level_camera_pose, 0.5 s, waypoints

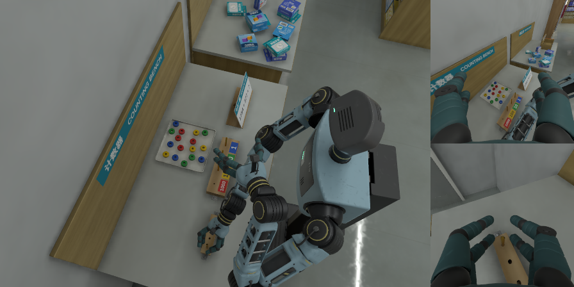R 0 1286 204, -50 62 -61, -77 0 63, 26, tips 19 -21 131, 19 21 131, -19 21 131, -19 -21 131. L 93 825 406, -30 33 89, 95 7 30, 112, tips 19 66 131, 19 -66 131, -19 -66 131, -19 66 131. Base. Camera 1399, 3 89 46, 100 -3 0
R500822301450562439423500563026t500500500i500500500m500500500r500500500 L523706351470533589595507530112t500500500i500500500m500500500r500500500 B500500500

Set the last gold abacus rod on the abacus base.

R500822301450562439423500563013t500507500i500492500m500492500r500508500
